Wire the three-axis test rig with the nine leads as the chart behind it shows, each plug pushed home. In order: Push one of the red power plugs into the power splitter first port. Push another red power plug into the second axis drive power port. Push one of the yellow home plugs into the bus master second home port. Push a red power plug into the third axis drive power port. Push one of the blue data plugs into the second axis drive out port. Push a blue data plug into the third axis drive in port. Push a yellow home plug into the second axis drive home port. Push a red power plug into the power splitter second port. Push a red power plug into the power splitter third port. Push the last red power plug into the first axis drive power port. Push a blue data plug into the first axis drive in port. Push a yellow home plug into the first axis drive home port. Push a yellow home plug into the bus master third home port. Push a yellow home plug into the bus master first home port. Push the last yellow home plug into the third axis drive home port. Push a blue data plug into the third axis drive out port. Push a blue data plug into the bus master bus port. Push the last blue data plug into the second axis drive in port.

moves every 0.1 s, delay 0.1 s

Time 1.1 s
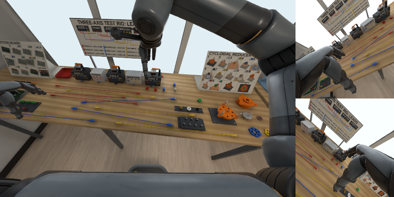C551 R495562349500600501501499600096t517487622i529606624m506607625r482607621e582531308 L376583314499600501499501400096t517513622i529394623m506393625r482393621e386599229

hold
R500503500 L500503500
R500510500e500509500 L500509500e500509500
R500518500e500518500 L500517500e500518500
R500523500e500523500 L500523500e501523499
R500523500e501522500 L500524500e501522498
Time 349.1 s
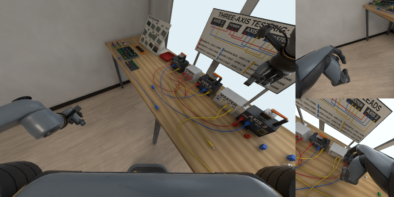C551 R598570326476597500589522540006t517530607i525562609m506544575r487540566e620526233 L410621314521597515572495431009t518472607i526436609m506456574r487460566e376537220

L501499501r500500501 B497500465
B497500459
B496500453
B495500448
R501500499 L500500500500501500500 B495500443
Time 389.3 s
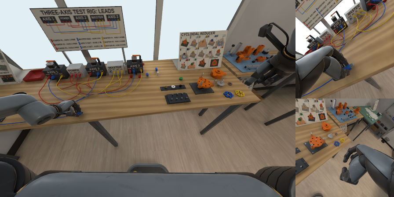C551 R598569326476597500589522540006t517530607i525562609m506544575r487540566e620526233 L392629331502600506522506403010t517468623i525442624m506442624r487460559e373529238

L531477509500498500500t503472489r500499498
L541485512500498500500
L546492514500497500500
L547496515500497500500t504472489r500498499
L547498514500497501500
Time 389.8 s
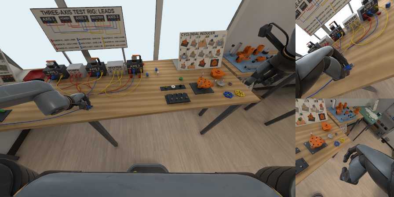C551 R598569326476597500589522540006t517530607i525562609m506544575r487540566e620526233 L413621337502600507526506404010t516468623i524442624m506442624r487458557e373529249

L547498514500497501500e507501551
L548497514500497500500e512499553
L548497515500498500500
L547499514500498500500
L547498514500497500500
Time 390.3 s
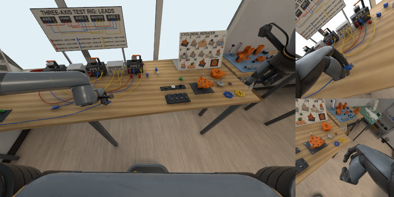C551 R598569326476597500589522540006t517530607i525562609m506544575r487540566e619526233 L439620345502600506531506405010t516468623i524442624m506442624r486457556e379530276

L547498513500497500500
L546498513500497500500
L539498511e529504535
L531498509501499500500e525501526
L520499506501499500500
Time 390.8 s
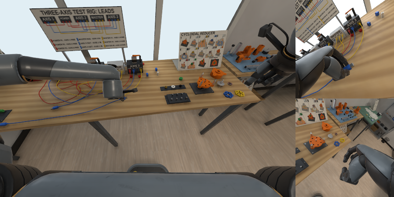C551 R598569326476597500589522540006t517530607i525562609m506544575r487540566e619526233 L461619351501600506535506407010t516468623i524442624m506442624r486457556e394532297

L512499503
L505499501
hold
L500500500
hold
B501500499
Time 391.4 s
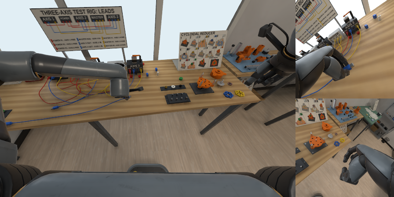C551 R598569326476597500589522540006t517530607i525562609m506544575r487540566e620526233 L464619352501600507536506407010t516468623i524442624m506442624r486457556e397533300

B508500496
B520500491
B534500487
L501503505499499500500 B546500487
B555500484
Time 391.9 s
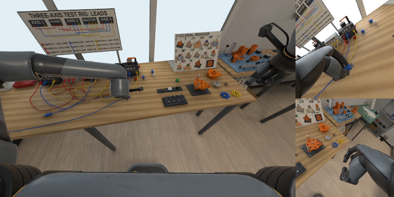C551 R598569327476597501589522540006t517530607i525562609m506544575r487540566e619526234 L464619352501600507536506407010t516468623i524442624m506442624r486457556e397533301

B560500479
L501500500 B560500477
B556500477
B549500480
B538501484
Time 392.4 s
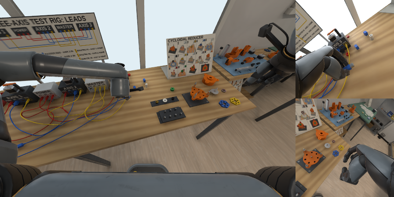C551 R598569326476597500589522540006t517530607i525562609m506544575r487540566e619526232 L464619352501600506537506407010t516468623i525442624m506442624r486457556e397533299

L499498498 B525501490
hold
hold
hold
hold
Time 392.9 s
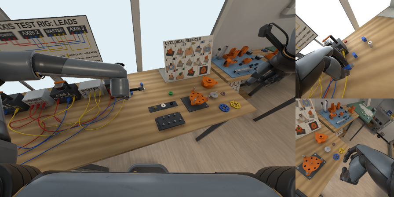C551 R598569327476597500589522540006t517530607i525562609m506544575r487540566e620526234 L464619352501600507537506407010t516468623i525442624m506442624r486457556e397533300

hold
L500502502
hold
hold
hold
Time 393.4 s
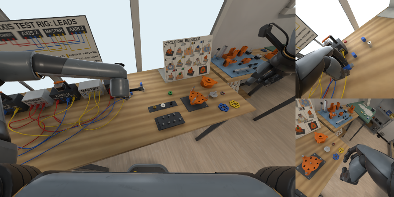C551 R598569326476597500589522540006t517530607i525562609m506544575r487540566e620526233 L464619352501600507537506407010t516468623i524442624m506442624r486457556e397533300

hold
B500500500
L499500500500498500500
L498500499500493500500
L497500499500487500500
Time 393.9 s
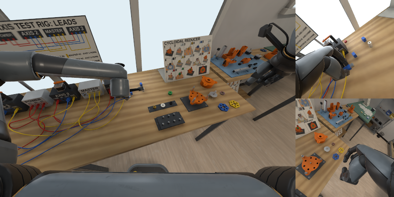C551 R598569326476597500589522540006t517530607i525562609m506544575r487540566e620526233 L464619352501600507541506409010t516468623i524442624m506442624r486457556e398533300

L496501499500481500500
L495502500500476500500
L494502499500473501500
L493502499500471501500
L493502499500470501500
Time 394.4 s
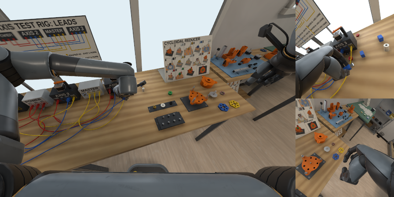C551 R598569326476597500589522540006t517530607i525562609m506544575r487540566e619526233 L461620351498600506576506435010t516468623i524442624m506442624r486457556e404537306

L493502499500470500500
L494502499500471500500
L494502499500471501500
L493502499500471501500e516501508
L493502499500470500500e518489507
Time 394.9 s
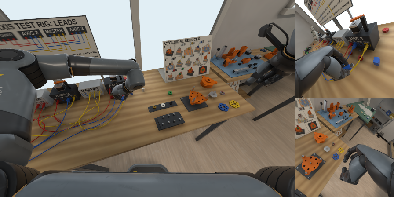C551 R598569326476597500589522540006t517530607i525562609m506544575r487540566e620526233 L457621351495600504599506485010t516468623i524442624m506442624r486457556e412542311

L493500499500470500500e517488506
L493500499500473500500e512493504
L494501500500478500500e509496503
L496501500500483500500e507497502
L497500500500489500500
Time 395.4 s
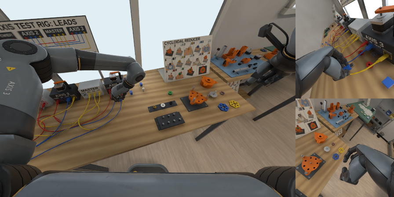C551 R598569326476597500589522540006t517530607i525562609m506544575r487540566e620526233 L454622350493600502595506531010t516468623i524442624m506442624r486457556e418538313

L498500500500494500500
hold
hold
hold
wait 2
L499500503
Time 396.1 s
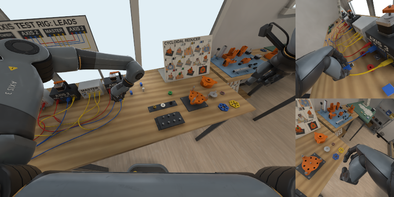C551 R598569326476597500589522540006t517530607i525562609m506544575r487540566e620526233 L453622350493600501593506536010t516468623i524442624m506442624r486457556e418538313

L498500507
L498500507
L499500504
hold
hold
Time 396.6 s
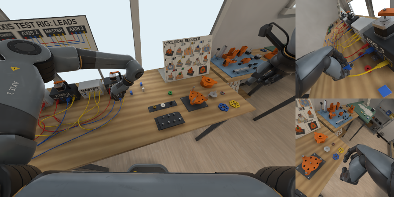C551 R598569326476597500589522540006t517530607i525562609m506544575r487540566e620526233 L453622353493600501593506536010t516468623i524442624m506442624r486457556e419538313

hold
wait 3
L496503508500503500500
L492506518500505500500
L489509528500504500500
L489511534
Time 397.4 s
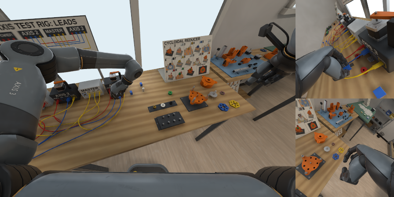C551 R598569326476597500589522540006t517530607i525562609m506544575r487540566e620526233 L450624360493600501595506531010t516468623i524442624m506442624r486457556e421540314

L489508534
L491504529
L494501520
L496501512
L497500508
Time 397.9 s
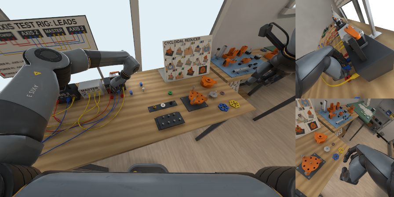C551 R598569326476597500589522540006t517530607i525562609m506544575r487540566e619526233 L446627373493600501595506531010t516468623i524442624m506442624r486457556e426545316

L498501506t505473489i499515494
L499502505
L499503505
L498502507
L498501507
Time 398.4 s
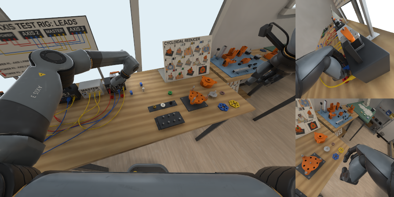C551 R598569326476597500589522540006t517530607i525562609m506544575r487540566e619526234 L445627376493600501595506531010t516468623i524442624m506442624r486457556e428546317

L498500505
L499499502
hold
hold
L499500503502500500500t506468487i499517493m500515492
